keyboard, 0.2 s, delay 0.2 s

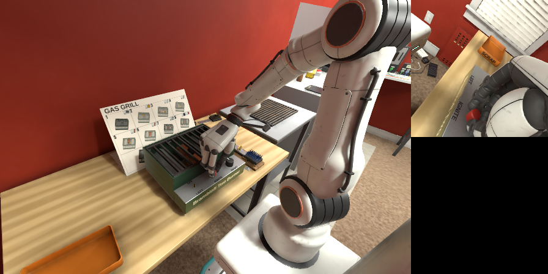R 69 512 524, -10 99 -8, -73 -13 -67, 4, tips 23 51 176, 35 87 179, 7 66 172, -15 61 80, -32 59 72. Base. Camera 1401, 4 57 82, 100 -7 0

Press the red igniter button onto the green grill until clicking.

> z15 thumb 0 -6 -1 index 0 4 -1 middle 0 9 0 ring 0 -2 2 little -1 0 1
